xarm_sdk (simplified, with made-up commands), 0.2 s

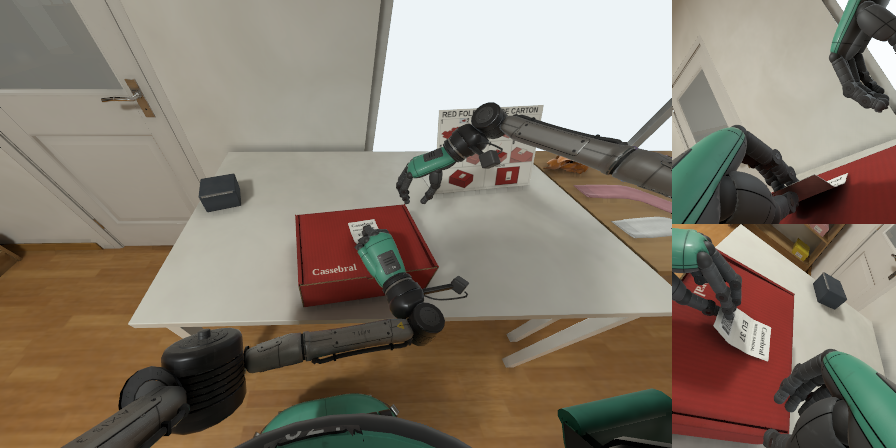R 531 -291 969, -2 -5 -100, 31 95 -5, 26, tips 15 26 125, 21 67 125, 4 67 126, -13 68 121, -27 70 110. L 445 -153 929, 79 9 -60, -57 -25 -79, 0, tips 15 -41 124, 24 -50 125, 6 -54 125, -10 -43 56, -22 -41 51. Base. Head -9 43. Camera 113 -13 1353, 68 -11 -73, -15 -99 1
right.set_servo_cartesian([530.5, -291.4, 968.5, -177.1, -0.1, 161.6])
right.set_gripper_position(229)
right.move_thumb(15.2, 26.4, 124.7)
right.move_index(20.9, 67.5, 125.4)
right.move_middle(4.1, 67.1, 125.6)
right.move_ring(-12.5, 67.6, 121.4)
right.move_little(-27.1, 69.8, 109.6)
left.set_servo_cartesian([444.7, -153.3, 928.6, -127.4, -8.3, -77.3])
left.set_gripper_position(0)
left.move_thumb(14.9, -40.7, 123.6)
left.move_index(23.8, -50.2, 124.7)
left.move_middle(6.2, -54.1, 124.9)
left.move_ring(-9.9, -42.9, 55.6)
left.move_little(-21.8, -41.5, 50.8)
base.move(0.0, 0.0, 0.0)
head.move(-8.8, 42.6)

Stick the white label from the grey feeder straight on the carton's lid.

right.set_servo_cartesian([529.9, -280.1, 965.1, -177.1, -0.1, 161.6])
right.set_gripper_position(226)
right.move_index(20.9, 66.8, 124.9)
right.move_middle(4.1, 67.4, 125.8)
right.move_little(-27.2, 69.6, 109.6)
left.set_servo_cartesian([445.2, -153.2, 928.7, -127.4, -8.2, -77.3])
left.move_thumb(16.2, -49.5, 120.7)
left.move_index(22.1, -44.4, 122.3)
left.move_middle(6.0, -51.3, 123.7)
left.move_ring(-10.1, -42.3, 56.1)
left.move_little(-21.1, -40.6, 51.6)
base.move(0.0, -0.1, 0.0)
